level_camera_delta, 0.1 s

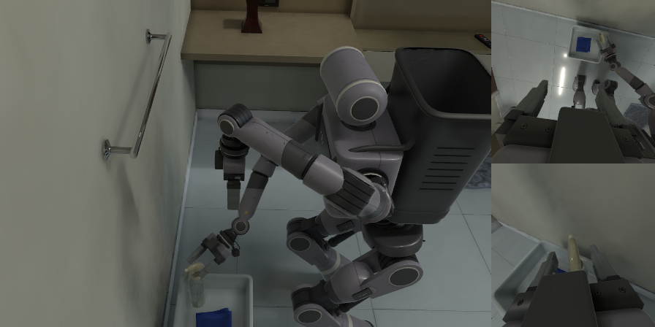R -135 1359 1074, -72 47 -51, -59 -1 81, 64. L -7 814 882, 0 100 0, 1 0 100, 94. Camera 1836, 2 64 77, 100 -3 0

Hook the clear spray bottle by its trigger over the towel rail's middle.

R499500500500501500460
